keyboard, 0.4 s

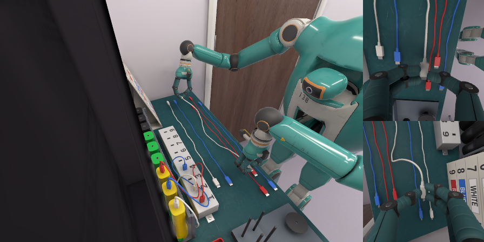R -23 525 827, -16 91 -37, -92 -27 -29, 4, tips 0 -12 144, 12 10 146, -12 10 146. L 222 573 401, -2 100 3, 92 1 40, 9, tips 0 15 129, 12 -13 131, -12 -11 131. Base. Camera 633, -3 65 76, 100 4 0

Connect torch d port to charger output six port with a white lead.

R> a8 r40 s81 k17 e4 j5 x4 L> a5 r21 s10 i6 q1 j4 x9
